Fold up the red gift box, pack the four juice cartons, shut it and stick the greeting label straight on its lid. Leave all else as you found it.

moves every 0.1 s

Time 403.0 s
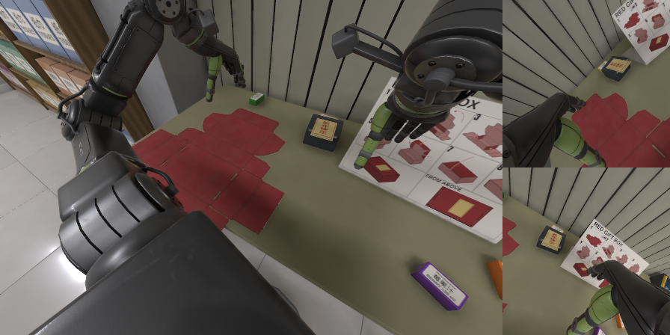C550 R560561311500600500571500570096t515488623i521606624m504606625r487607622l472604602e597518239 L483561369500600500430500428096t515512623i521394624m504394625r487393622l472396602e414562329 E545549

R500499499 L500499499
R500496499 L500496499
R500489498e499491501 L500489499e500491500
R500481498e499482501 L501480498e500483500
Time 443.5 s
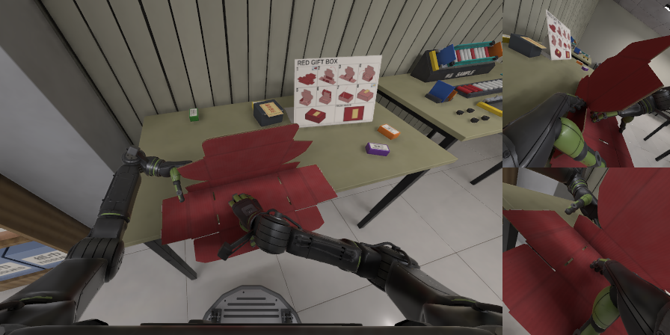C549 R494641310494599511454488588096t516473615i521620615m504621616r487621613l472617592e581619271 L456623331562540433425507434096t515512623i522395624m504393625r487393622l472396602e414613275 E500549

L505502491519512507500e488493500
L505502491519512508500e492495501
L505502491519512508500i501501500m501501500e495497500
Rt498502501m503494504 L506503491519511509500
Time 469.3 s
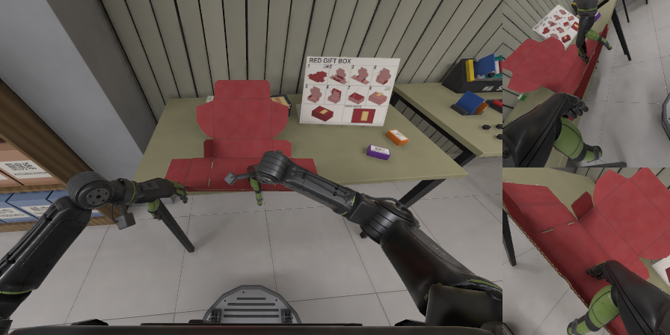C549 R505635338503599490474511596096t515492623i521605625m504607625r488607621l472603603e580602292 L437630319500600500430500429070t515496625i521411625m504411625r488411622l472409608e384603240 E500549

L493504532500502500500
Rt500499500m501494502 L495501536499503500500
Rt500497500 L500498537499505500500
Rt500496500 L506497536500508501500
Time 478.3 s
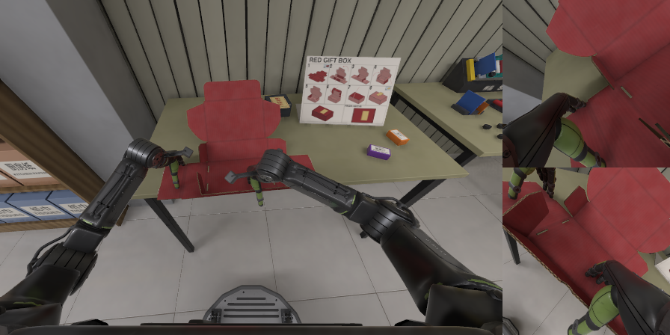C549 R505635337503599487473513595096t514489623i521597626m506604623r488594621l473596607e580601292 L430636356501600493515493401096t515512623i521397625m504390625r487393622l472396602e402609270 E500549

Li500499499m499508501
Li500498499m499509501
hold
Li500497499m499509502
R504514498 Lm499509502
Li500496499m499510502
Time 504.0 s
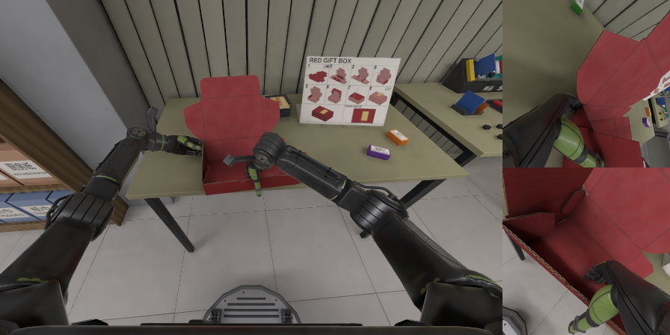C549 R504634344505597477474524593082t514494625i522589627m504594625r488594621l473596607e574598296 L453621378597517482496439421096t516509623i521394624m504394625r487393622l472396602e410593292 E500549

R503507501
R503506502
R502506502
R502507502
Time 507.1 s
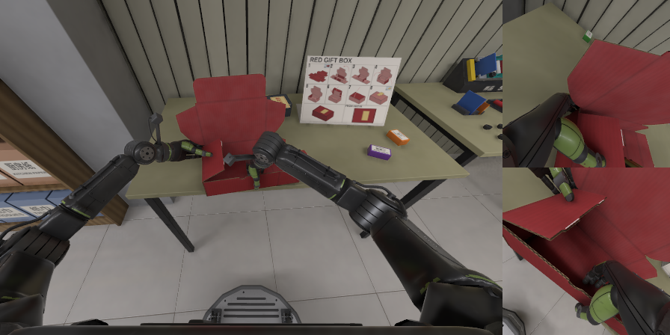C549 R505634345505597477474524594038t515525623i521573625m504582624r488582621l473582610e574598296 L459619370591539517534458416096t518509623i521394624m504394625r487394621l472396602e393597272 E500549

R502510498t501510498i500490499m500488500r500488500l500489500 L509507492516493505500
R502509500t500502500i500498500m500495500r500492500l500493500 L506507493514495506500t497500500
R502509500t500497501i500504501m500500501 L504506494509494507500i501501500
Rt500494501i500505501 L500503494503489510500t494501500i501502501
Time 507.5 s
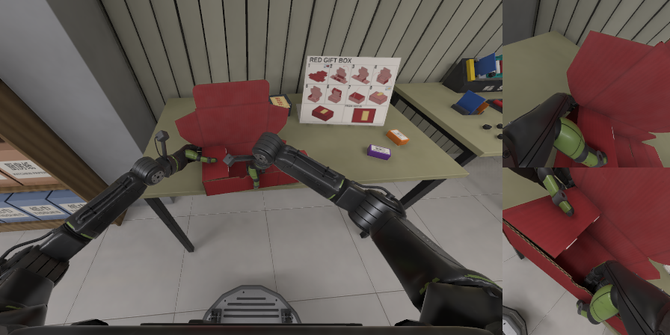C549 R504635345505597476474525593025t515527623i521565624m504570624r488569621l473571609e573598296 L460622368585542532544477413096t521506623i521394623m504394625r487393621l472396602e394604265 E500549

R503509499t500494501i500505501m500503501 L497499494498484512500t493502499i501504501
R503510499t500495500m500504501 L495498495496484510500i500505502
Rt500497500i500505501 L496498497497487508500t494501499i500506501
Rt500498501i500506502m499505502 L497500499i500504501
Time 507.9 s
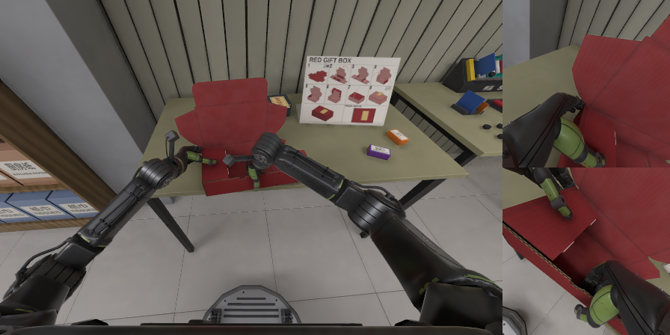C549 R504636345505597476474525593034t515519623i521566624m505570623r488568621l473571609e573598297 L458622366570554547564482425096t517507623i521398625m504394625r487393621l472396602e399610264 E500549

R503510499 Lt495500500
R503511499t501499501 Li500503501
Li500504501
Li499504501
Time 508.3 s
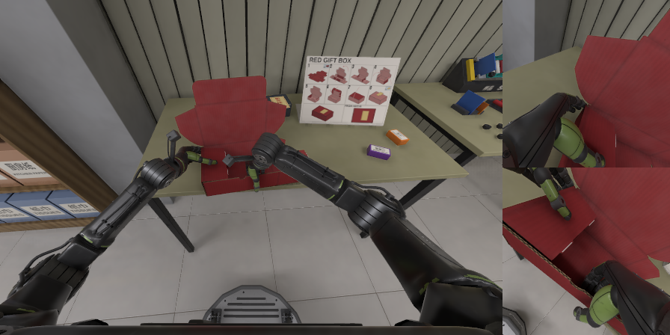C549 R504636345505597476474524594037t515516625i520566624m504570624r488568621l473571609e573598297 L457622366568555547565482426096t516508623i522400625m504394625r487393621l472396602e400610264 E500549

Lt496500500i499506502
Ri501507501
Rt500501500 Li499506501
hold
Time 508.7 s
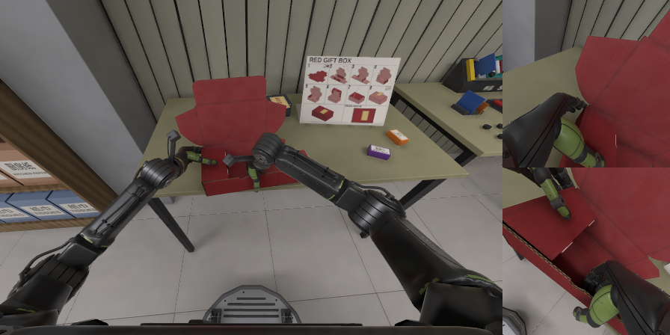C549 R504636345505597476474524594037t515515625i521566624m504570624r488568621l473571609e573598297 L457622366568555548565482426096t516508623i521401626m504394625r487393621l472396602e400610264 E500549

L502501500500500500500i499504501
Li499504501
hold
hold
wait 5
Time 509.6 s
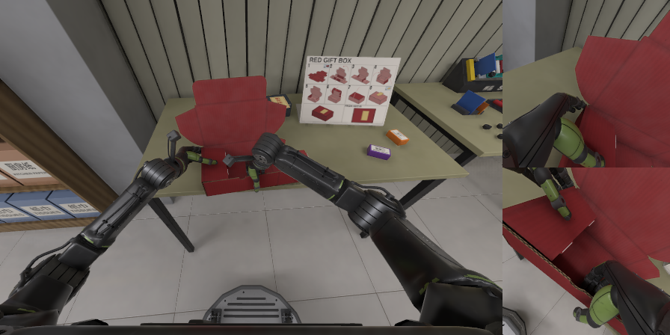C549 R504636345505597476474524594038t515515625i521566624m504570624r488568621l473571609e573598297 L457622366568555548566483427096t515508623i521401626m504394625r487393621l472396602e400611264 E500549

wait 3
Lt497499500
hold
Li499503500
hold
hold
Lt497499500i499504501
Li499505501
Li499506501
hold
Li499507502
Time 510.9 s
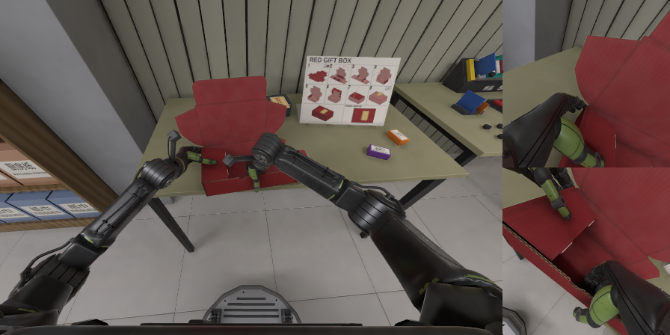C549 R504636345505597476474524594038t515515624i521566624m504570624r488568621l473571609e573598297 L457622366568555548566482427096t515508623i520401626m504394625r487393621l472396602e400610264 E500549

hold
L501500499
Lt498499500
Li500507501
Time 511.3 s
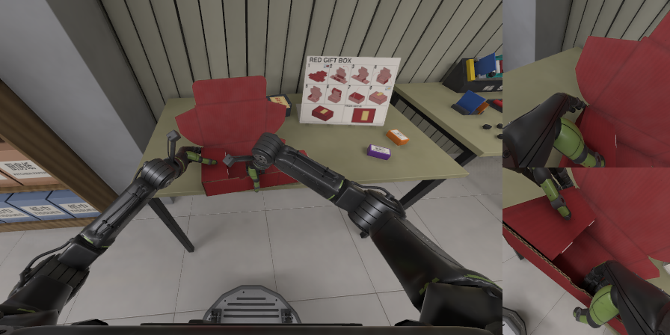C549 R504636345505597476474524594038t515515624i521566624m504570624r488568621l473571609e573598297 L457622366568555548566483427096t516508623i520401626m504394625r487393621l472396602e400610264 E500549

Li500506501
hold
Lt497499500
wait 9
Lt496499500
hold
hold
hold
hold
L503498496501498506500t497494503i499506502m500504500r500504500l500502501
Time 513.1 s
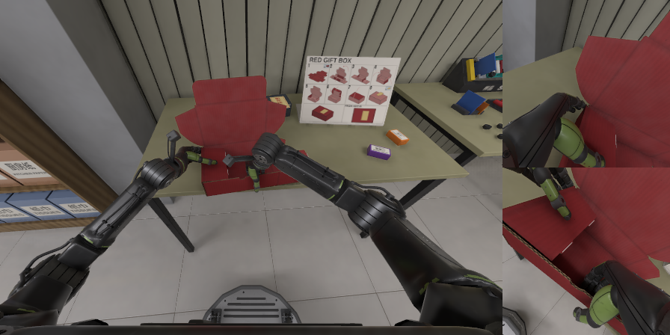C549 R504636345505597476474524594038t515515624i521566624m504570624r488568621l473571609e573598297 L457622366568555548566482427096t516508623i521402626m504394625r487393621l472396602e400610264 E500549

L504494492502496512500t499489502i500500501m500512500r500512500l500509505
L505490487503493519500t499492501i500499500m500512500r500512500l500508504
L505487484505491524500t499491499i501498499m500512500r500512500l500506503e512503510
L506486484505492525500t498498500i501501500m500498500r500499500l500499500
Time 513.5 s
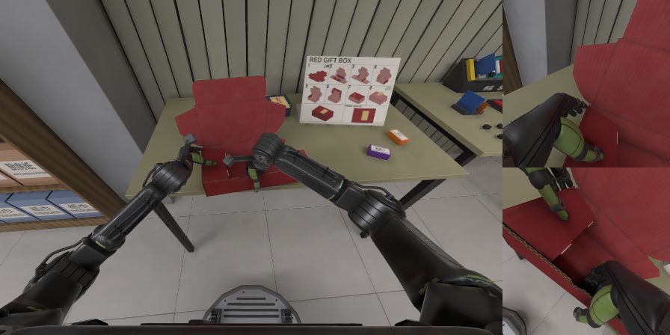C549 R504636345505597476474524594038t515515624i521566624m504570624r488568621l473571609e573598297 L458619361547568556574504433080t517498625i521400626m504407625r487406621l472404607e404612266 E500549

L506488487503495524500t498494500i500505500m499500500r500501500l500502501
L507492491499505521500t498493500i500507500m500502500r500503500l500505502
L509496496494514517500t498491500i500504499r500505500
L510500499491520514500t498493500i500503499
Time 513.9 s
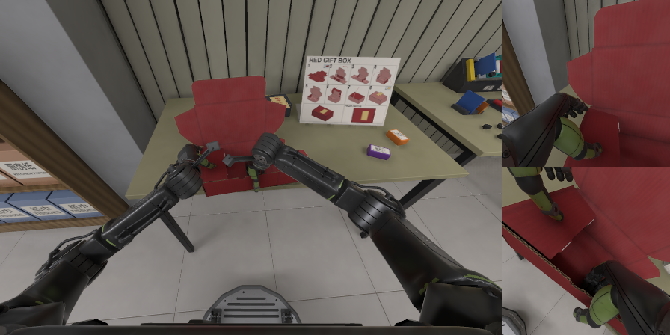C549 R504636345505597476474524594038t515515624i521566624m504570624r488568621l473571609e573598297 L460616357527581553565525429066t518490625i521409627m504408625r487409622l472408608e406610272 E500549

L511501500489523512500t498493499i500504499m500505500
L511501501488524512500t497510499i500501499m500501500e488477515
L511501501488524512500t496515499e491477516
L511502500487523511500t496517499m500499500e495479517
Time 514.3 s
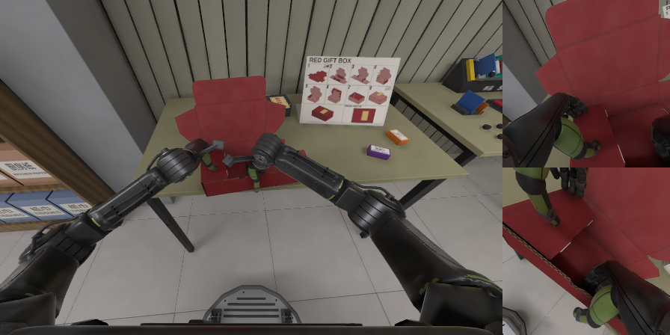C549 R504636345505597476474524594038t515515624i521566624m504570624r488568621l473571609e573598297 L465617356525593528532519407064t517490624i521411626m504411625r487410622l472409608e401601278 E500549

L509503500486522511500t497513499
L507503500486522511500t497509499
L506503499485523511500
L503502498487524510500t497502500
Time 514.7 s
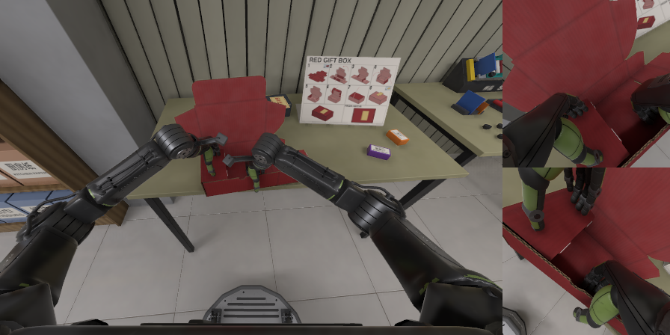C549 R504636345505597476474524594038t515515624i521566624m504570624r488568621l473571609e573598297 L467618355514599499497499400077t514502624i521410626m504411625r487409621l472409608e402592287 E500549

L499501498489524509500t500496501
L496500497491525509500t502493501
L495499497493526508500
L494500498497526504500
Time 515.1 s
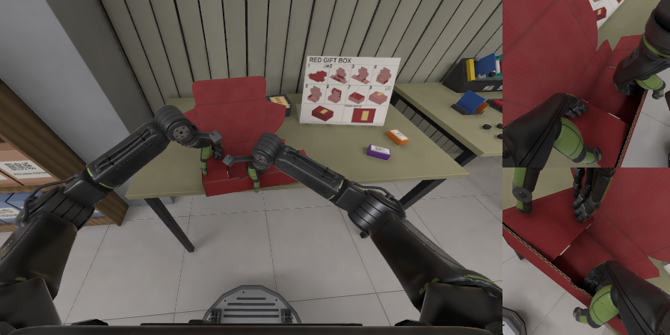C549 R504636345505597476474524594038t515515624i521566624m504570624r488568621l473571609e573598297 L465617353498598483461483409072t515497624i521410626m504411625r487409621l472409608e403586291 E500549

L493503498501526499500
L492505499506525494500t500499500r500501500
L492506500509524491500
L492507501511523488500
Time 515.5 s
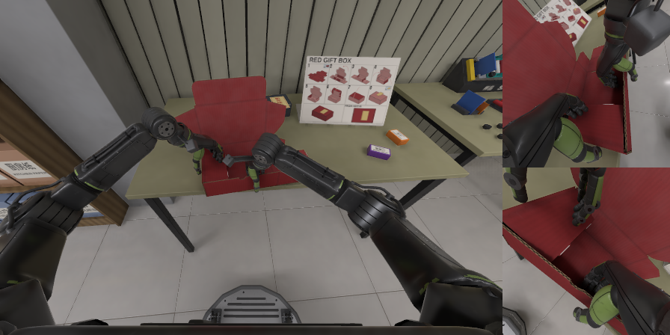C549 R504636345505597476474524594038t515515624i521566624m504570624r488568621l473571609e573598297 L462619353499600491429493430071t515496624i521410626m504411625r487411621l472409608e398587286 E500549

L494508501511522485500r500499500
L495509502510520483500
L495510503510519482500
L496510503511519482500m499500500
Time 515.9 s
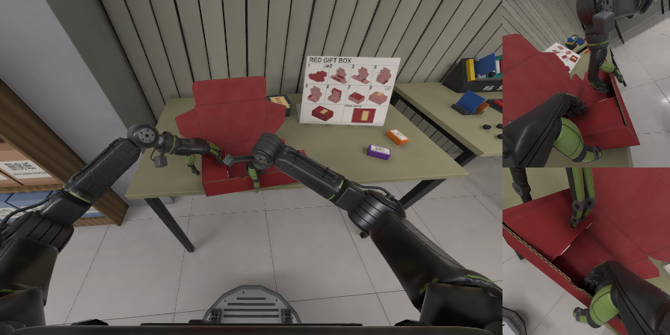C549 R504636345505597476474524594038t515515624i521566624m504570624r488568621l473571609e573598297 L461622354523597504413523457070t515496624i521410626m504410625r487410621l472409608e395593279 E500549

L496510503511519483500
L497508502508516486500
L499506502506511490500
L500504501503506495500i500501500
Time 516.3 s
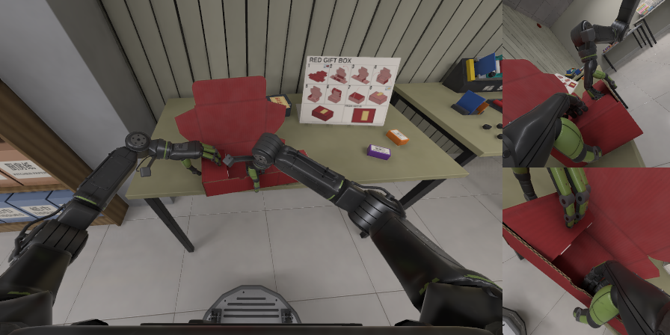C549 R504636345505597476474524594038t515515624i521566624m504570624r488568621l473571609e573598296 L460625355545589509413546482071t515496624i521410626m503410625r487410621l472409608e400599278 E500549

Lm501501501
hold
Li501502500
Lt500495500i501500500m501500500r500505500l500506501
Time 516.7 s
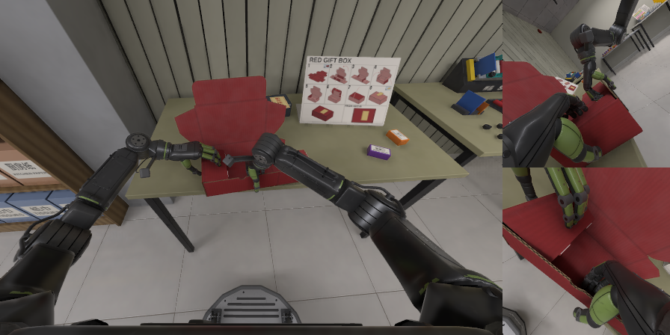C549 R504636345505597476474524594038t515515624i521566624m504570624r488568621l473571609e573598296 L460625355547588509414548484071t515496624i521410625m503410626r487410621l472409608e400600279 E500549

L501501500500500502500l500507501
L501503500i500499500r500505500l500506500
L501504500500500503500t500496500r500505500l500504500
L501505500500500504500t500496500r500505500l500504500
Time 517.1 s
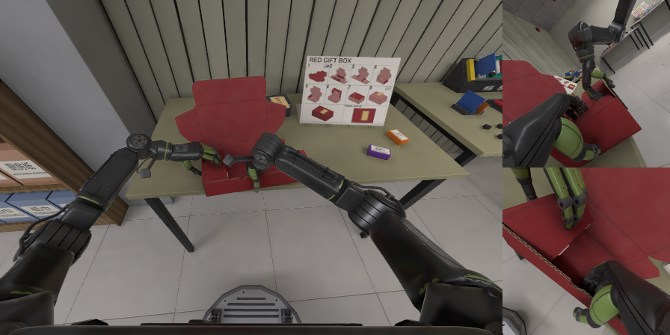C549 R504636345505597476474524594038t515515624i521566624m504570624r488568621l473571609e573598297 L460626355544589509412545483066t515491624i521409625m504410626r487415621l472417609e400599279 E500549

L502504501500500504500t500496500r500499500l500505500
L502505501500500504500t500496500r500499500l500505500
L501506501500500505500t500496500l500504500
L501506501500500505500t500496500l500505500
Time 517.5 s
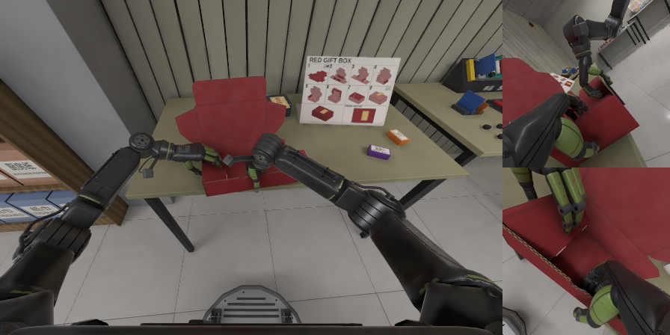C549 R504636345505597476474524594038t515515624i521566624m504570624r488568621l473571609e573598297 L460628355539592510410540484061t515486625i521409625m504410626r487415621l472422609e400599279 E500549

L502506501500499506500t500497500l500505500
L501506501501499507500t500497500l500505500
L500506500500500509500t500495499i500504500m500502499r500501500l500488500
L500507500499499512500t500495499r500502500
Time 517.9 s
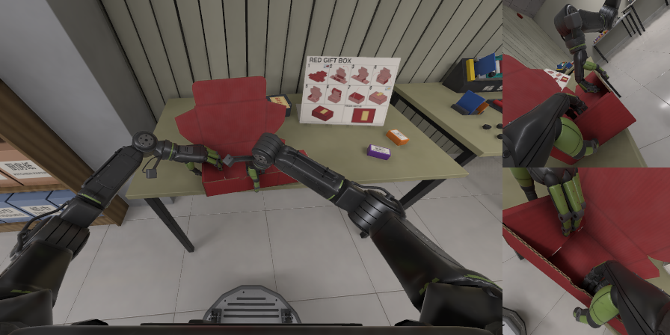C549 R504636345505597476474524594038t515515624i521566624m504570624r488568621l473571609e573598297 L460630355530595511406531484057t515482624i521410625m504411625r487415621l472424610e399597280 E500549

L499507500500499513500t500495499i500505500m500503500r500501500l501490500
L499507500500499513500t500496499i500504500m500503500r500501500l501499500
L499506500500499513500t500496500i500504500m500503500r500501500l501500500
L499505500500499513500t500497500i500504500m500503500l500499500
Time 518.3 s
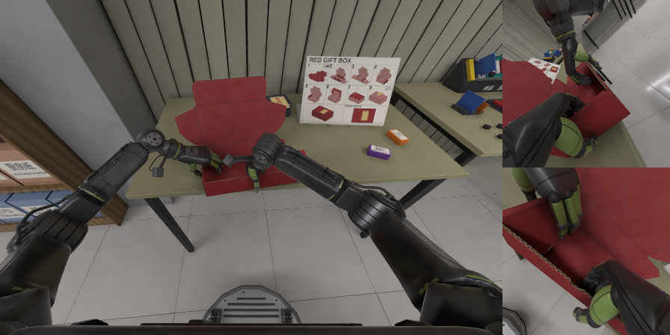C549 R504636345505597476474524594038t515515624i521566624m504570624r488568621l473571609e573598297 L458633355511599511402513482048t515477623i521414625m504414625r487416621l473414610e399595282 E500549

L498504500499499512500t500497500
L499503500499499507500t500497500i500504500m500503500r500501500
Ll500499500
L500501501500500501500t500498500i500503500m500502500
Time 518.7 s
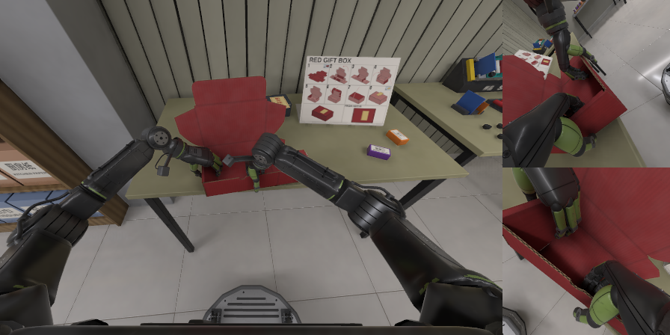C549 R504636345505597476474524594038t515515624i521566624m504570624r488568621l473571609e573598297 L457634354500600510402502481041t516473623i521417625m504417625r487417621l473412610e399593284 E500549

Lt500498500i500503500m500502500r500501500
L500500500500500500500t500498500i500503500m500502500l500499500
Li500503500m500502500
L500500500500500502500t500498500i500503500m500502500r500501500l500498499
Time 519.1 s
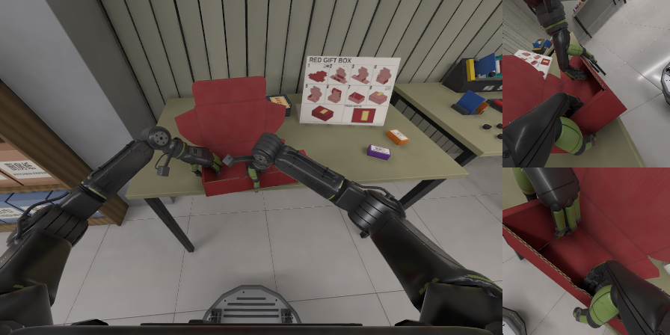C549 R504636345505597476474524594038t515515624i521566624m504570624r488568621l473571609e573598297 L457634354500600510402502481038t516471623i521418625m504419625r487418621l473411609e399593284 E500549

L500500500500500504500i500504500m500502500
L500501500500500505500m500502500
L499501500500499504500t500499500m500502500r500501500
L498501500501499503500t500499500i500503500m500502500l499497499
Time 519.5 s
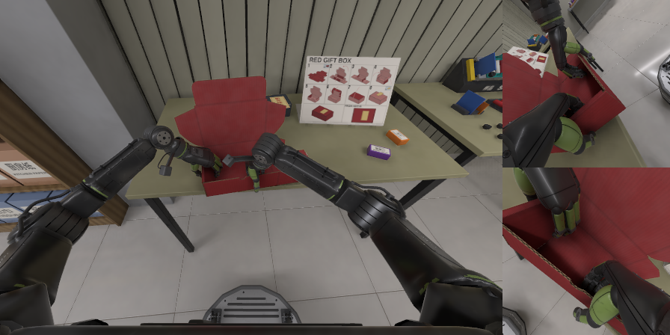C549 R504636345505597476474524594038t515515624i521566624m504570624r488568621l473571609e573598297 L457634354494599510402496481034t516470623i521421625m504421625r487419621l474413610e400592285 E500549

Lt500498500
L499500500t500498499i500503500m500502500r500501500
L500500500t500497499i500504500m500503500
Lt500496499i500505500r500501500
Lt500496499i500505500r500501500
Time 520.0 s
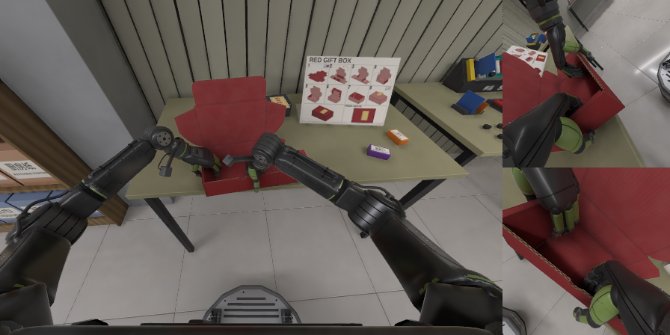C549 R504636345505597476474524594038t515515624i521566624m504570624r488568621l473571609e573598297 L456634354493599511402495480029t516466622i521422625m504422625r488420621l473413610e399592284 E500549

Lt500495499i500506500m500503500
Lt500494498i500506499m500504499r500502500
Lt500493498i499507499
Lt500492498i499508499m500505499r500502500
Lt501491497r500502500
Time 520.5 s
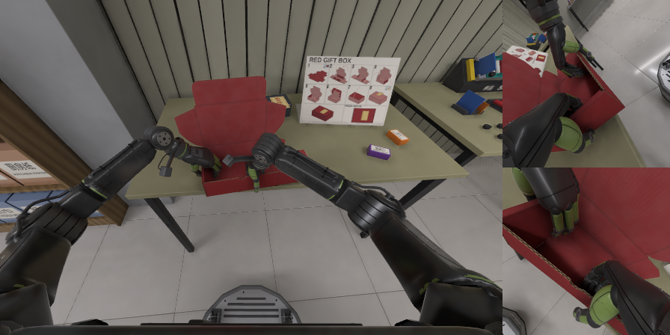C549 R504636345505597476474524594038t515515624i521566624m504570624r488568621l473571609e573598297 L457634354493599511402495480027t516465622i521423625m504423625r488422621l473412610e399592284 E500549

Lt501490497i500509499r500502500
Lt501489496i500510499m500505499r500502500
Lt501488496m500505499r500502500
Lt501486496i500510499m500506499r500503500l499498500
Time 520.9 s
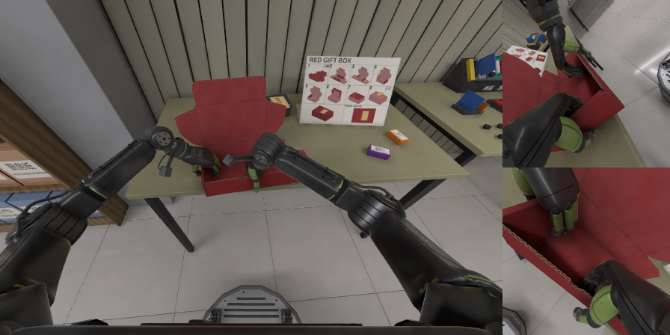C549 R504636345505597476474524594038t515515624i521566624m504570624r488568621l473571609e573598297 L456634354493599511402495480025t516465622i521424625m504424625r488424621l473412610e399592284 E500549

L500500500503501496500t501485495i500511498
L499500499506502492500t501484494i500512498m500507499r500503500
L499500499507502490500t502483493i499513497m500507498r500503500l500501500
L500499499507502489500t502482493
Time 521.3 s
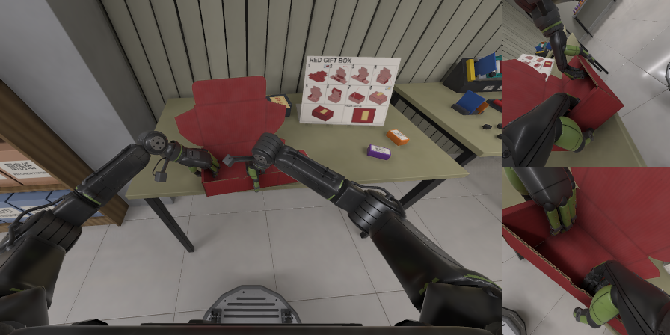C549 R504636345505597476474524594038t515515624i521566624m504570624r488568621l473571609e573598297 L456635354502598518402506482023t516463622i521425625m504425626r488427622l472411609e397594280 E500549

L501499499505502492500t502482493i499514497m500507498r500504499
Lt502482492m500507498r500504499l500501500
L503498500501500499500t502481492i500513497l500502500
Lt503480492i500513497m500506498r500503500
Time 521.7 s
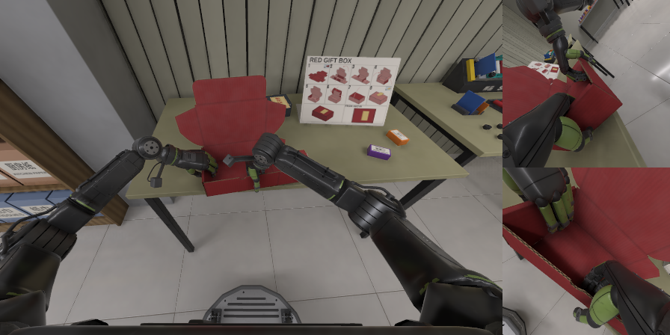C549 R504636345505597476474524594038t514515624i521566624m504570624r488568621l473571609e573598296 L456635354509597522402513484017t515461621i520428625m504429625r488429621l472413609e395596277 E500549

Lt503480491i500513497m500506498r500503500
Lt503478490i500514496m500506498r500503500l500501500
L502498501498500499500t503477489i500514496m500506498r500504499l500502500
L500498500497500498500t503476489m500506498r500504499
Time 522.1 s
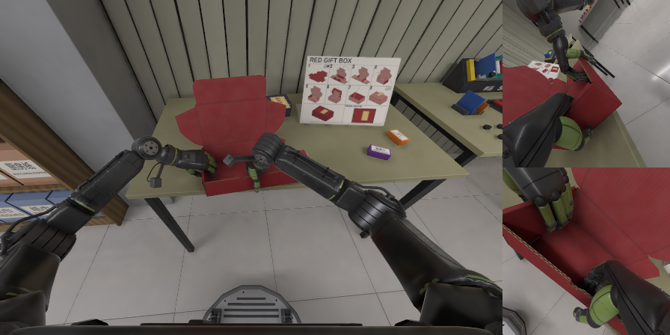C549 R504636345505597476474524594038t514515624i521566624m504570624r488568621l473571609e573598296 L455635354509597521402513484012t515458621i521432624m504431624r487432621l473415609e395596277 E500549

L501497500i499514496m500506498r500504499
Lt504477488i499514496m500507498l500502500
Lt504477488i499515496r501504499
Lt504476487i500513496m500505499r501504499
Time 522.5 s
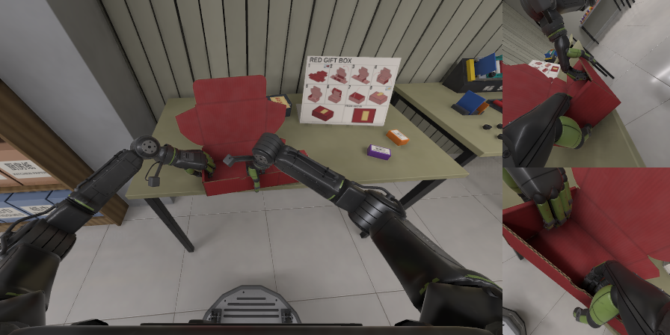C549 R504636345505597476474524594038t514515624i521566624m504570624r488568621l473571609e573598296 L455635354510597520402514483004t515454620i520436624m504435623r488435621l473418609e395596277 E500549

Lt505475486i500514496m500506499l500502500
Lt505474485i500514495
Lt505473485m501506498
Li499515495m501507498l500502500
Lt504475486i499514495m500506498
L504500499504501500500t503481491i500510497m500504499r500502500
L504503498510501500500t503485493i500508497m500503499l500501500
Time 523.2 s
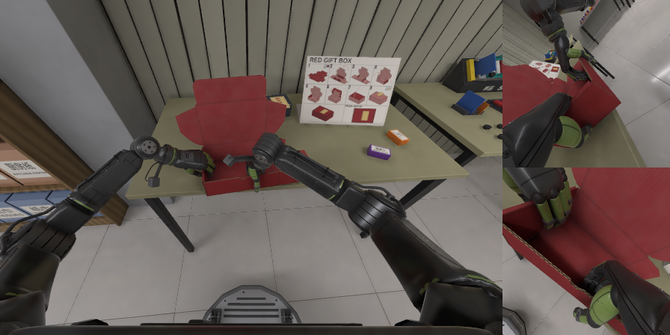C549 R504636345505597476474524594038t515515624i521566624m504570624r488568621l473571609e573598296 L455635354510597522402514484004t515454621i520436624m504436624r488435621l473421609e395596276 E500549

L503506497513500500500t502488495i500506498m500502499
L503509497513500500500t502490496i500505499m500501500
L502511497513501501500t502491497i500504500
L502514496513502501500t501492497i500503499m500501500
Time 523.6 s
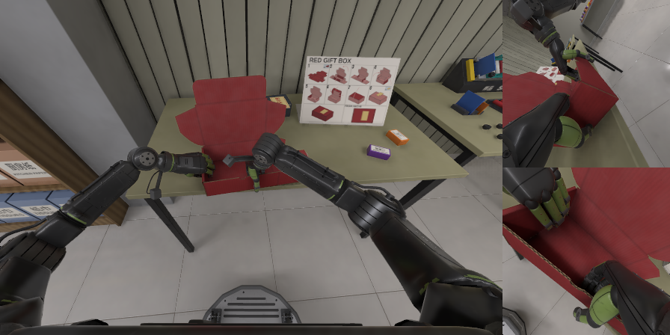C549 R504636345505597476474524594038t515515624i521567624m504570624r488568621l473571609e573598297 L454635355509591540402516486005t517456621i521436624m504435625r488435621l473421609e392598270 E500549

L501517495510502501500t500492497r500501500
L501519495t498493498
hold
hold
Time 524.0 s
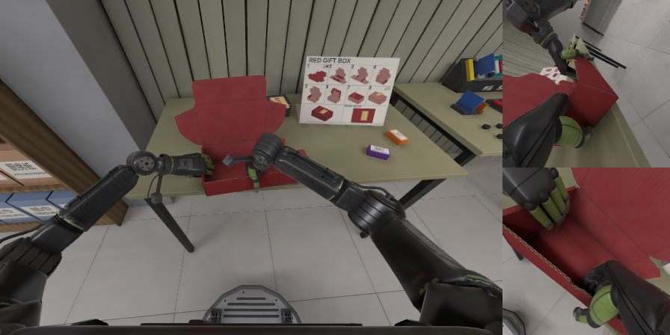C549 R504636345505597477474523594039t515515624i521567624m504570624r488568621l473571609e573598297 L454635355509589545402517486005t518456621i521436624m504435625r488435622l473421609e390598269 E500549

L502519496t499494498
hold
hold
hold
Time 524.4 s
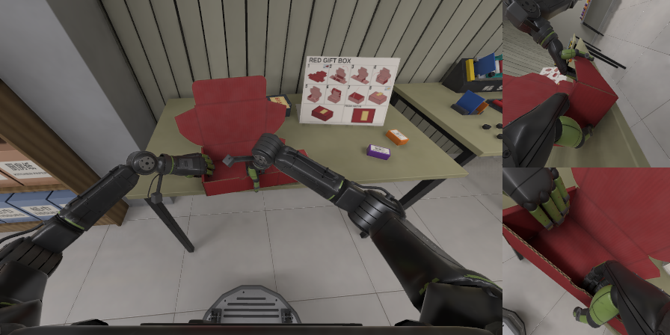C549 R504636345505597477474524594038t515515625i521567624m504570624r488568621l473571609e573598297 L454635355509589544402517486006t518456621i521436624m504435625r488435622l473421609e391598269 E500549

L501517495t499497499i500501500r500501500
L501516495t500501500i500499500m500499500r500499500
L501513495t500502500i500498500m500497500r500497500l500497500
L501509495t500504500i500496500m500495500r500495500l500495500
L501503494t499518502i500487501m500489500r500489500l500489500
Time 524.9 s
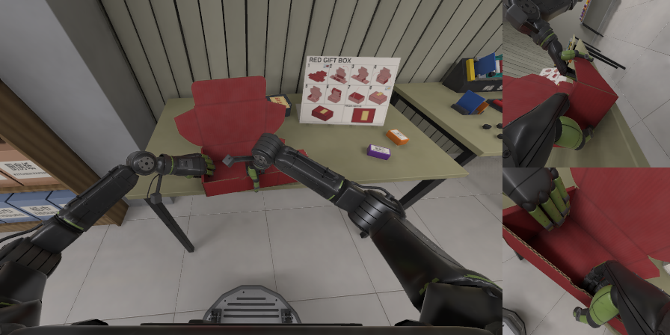C549 R504636345505597477474524594038t515515624i521566624m504570623r488568621l473571609e573598296 L454635354509589544402517487013t518460622i521432624m504431625r488431622l472417609e391598268 E500549

L501494493t498538502i500471501m500479501r500480500l500484496
L502482492t497536502i499468499
L502472493502501501500t498522500i499475497m500488500r500488500
L503469498494500503500t499506500i500498500l499498499
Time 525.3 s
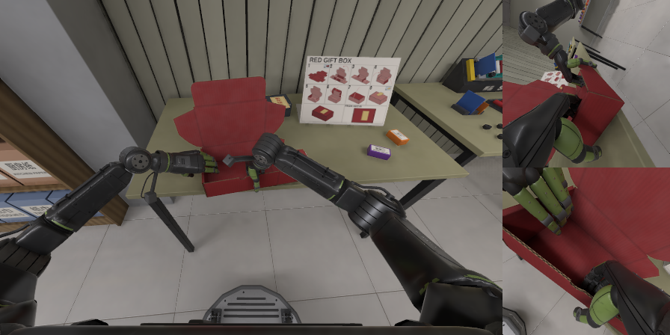C549 R504636345505597476474524594038t514515624i521566624m504570623r488568621l473571609e573598297 L455627351508589545402515489076t515496624i520398624m504412625r488412622l473406607e388596267 E500549

L502471503487499505500i500510501l499501501
L499474508482497505500l499502501
L494477509481495502500
L480484508487490494500i500502500
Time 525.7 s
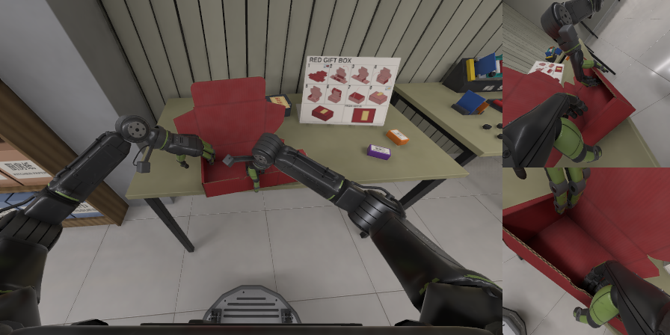C549 R504636345505597476474524593038t514515624i521566624m504570623r488568621l473571609e573598296 L453616353504598522403509479070t515495624i521410625m504411625r488411622l472408608e392589278 E500549

L467491507494485487500
L459497505498482483500
L457498505500480482500
R504511499 L457499506501480482500
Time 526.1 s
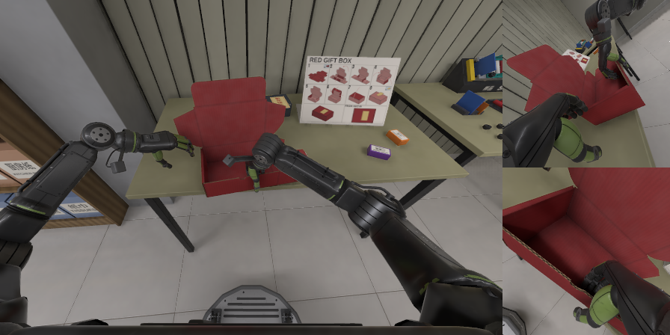C549 R504636345505597476474524594037t514515624i521566624m504570623r488568621l473571609e573598296 L435614355523595523418531453070t515495624i521410625m504411625r488411622l472409608e385589268 E500549

L459498508501481482500
L469499516500485486500
L479500526500490491500
L491500534
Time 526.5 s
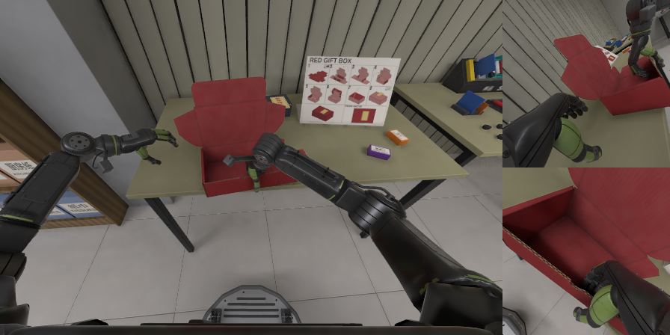C549 R504636345505597476474524594037t514515624i521566624m504570623r488568621l473571609e574598297 L423614364535589530436546439070t515495624i521410625m504411625r488411622l472409608e384592263 E500549

R504512499 L501499535500499500500e517499532
L515499527
L525499514
L527499499
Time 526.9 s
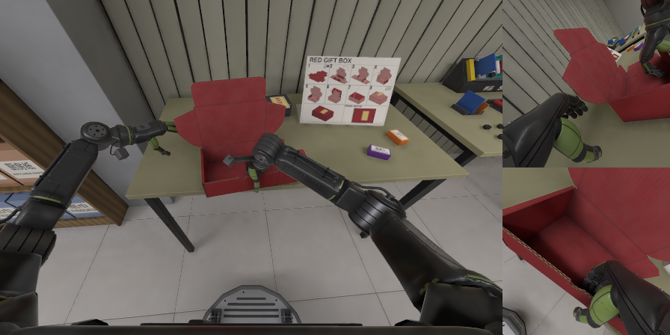C549 R504636345505597476474524594037t514515624i521566624m504569623r488568621l473571609e573598296 L430613373535589530436546439070t515495624i521410625m504411625r488411622l472409608e390592273 E500549

L523499488
L519500479500498500500
R504511499 L518500473500496500500
L521499473500493500500
